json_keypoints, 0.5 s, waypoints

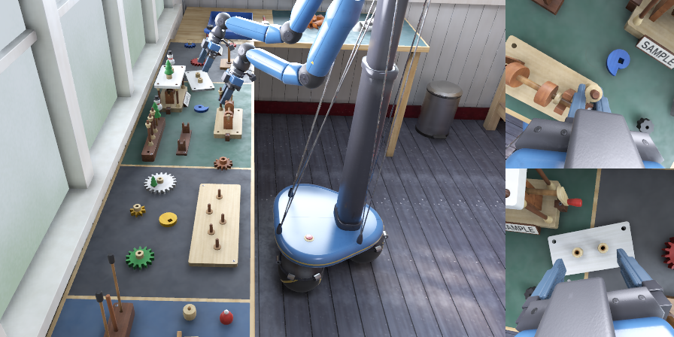R 605 -348 905, 42 13 -90, 29 -96 0, 94. L 495 -38 886, 43 16 -89, 34 -94 0, 18. Base. Camera 398 1642 1774, -2 -80 -59, -100 0 3
{"right": {"points": [554.2, -362.8, 1012.7, 588.3, -293.2, 904.8, 621.3, -402.4, 905.0]}, "left": {"points": [443.4, -57.2, 992.3, 501.5, -56.2, 885.7, 488.5, -20.7, 885.6]}, "base": [0.0, 0.0, 0.000]}

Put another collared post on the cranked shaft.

{"right": {"points": [554.6, -362.8, 1012.5, 588.7, -293.3, 904.6, 621.6, -402.4, 904.9]}, "left": {"points": [425.1, -63.0, 1036.0, 483.0, -62.8, 929.2, 470.5, -27.2, 929.2]}, "base": [0.0, -0.2, -0.001]}
